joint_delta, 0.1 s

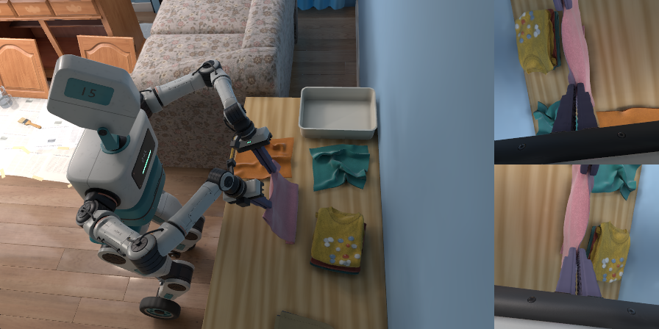R joints 113 33 -103 98 -89 64 -26, 570 -78 218, 44 22 -87, 89 0 45, 4. L joints 98 33 -82 98 -101 77 -27, 571 73 217, 44 -23 -87, -89 0 -45, 4. Torso joints 301. Base. Camera 756 -845 1493, -17 58 -79, 98 14 -11

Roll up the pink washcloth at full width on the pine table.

R489510495533503504521498 L485509496528512508520498 B500500500
